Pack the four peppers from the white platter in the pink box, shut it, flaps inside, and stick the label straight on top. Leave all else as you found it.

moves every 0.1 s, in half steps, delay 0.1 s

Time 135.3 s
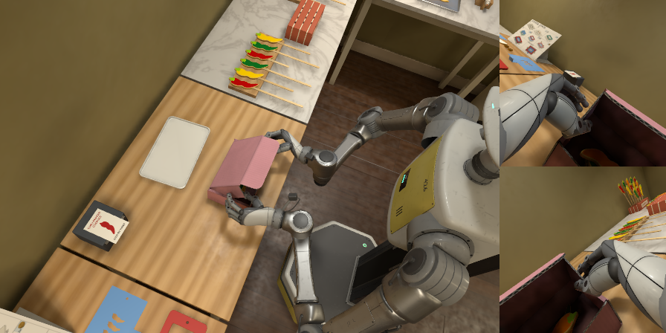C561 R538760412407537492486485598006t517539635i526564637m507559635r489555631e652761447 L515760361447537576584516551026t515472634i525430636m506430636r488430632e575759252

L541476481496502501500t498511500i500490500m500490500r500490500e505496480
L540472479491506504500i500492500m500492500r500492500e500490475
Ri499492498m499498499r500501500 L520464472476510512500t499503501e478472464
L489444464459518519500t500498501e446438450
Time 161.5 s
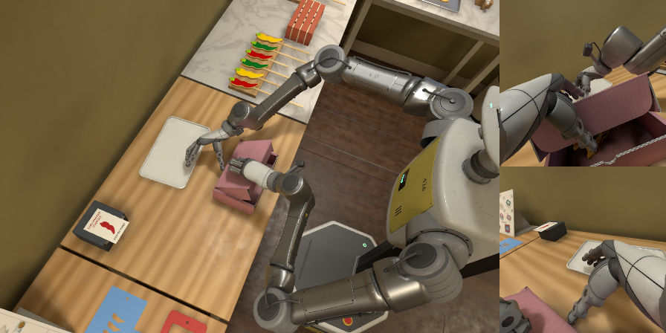C561 R488774396491574434401500514104t508488632i525612635m507612636r489613631e592701459 L526759385483591538588531465096t509505635i524394637m507392635r488394632e545740271

Rt500498499 L511500495501500504500t499498500i501500500
L511500495501500504500t499496501i501500500m500501500
L511500495501500504500t499496501
Rt500499500 Lt499495501i500503500m500502499r500502500
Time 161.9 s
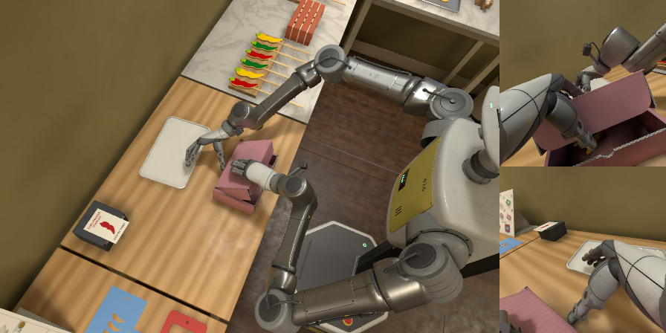C561 R488774396491574434401500514104t509488632i525612635m507612636r489613631e592701459 L528760384481590539588533465095t510504635i525394637m507392636r488394632e546741270

L504500499501500502500t499495501m500501500
Lt499496501m500501500r500502500
Rt500499500 L500498500t499496500m500501500r500502500
Rt500500499 Lt499496500
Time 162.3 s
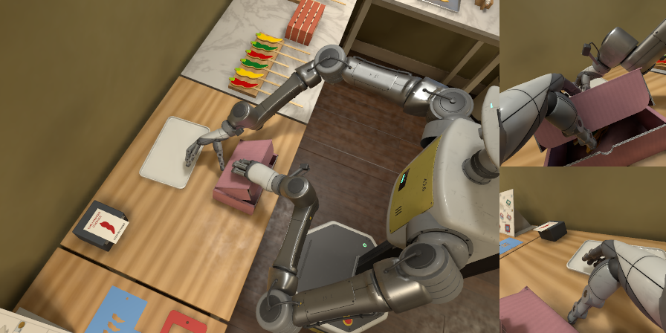C561 R488774396491574434401500514104t509489633i525612635m507612636r489613631e592701459 L529760384480590539587534465090t510502635i525397637m507393636r488396632e546742270

Rt500501500 Lt499497500i500501500
Lt499497500m500501500r500501500
Rt500499500 Lt499496500i500501500m500502500
Lt499496500i500501500r500502500
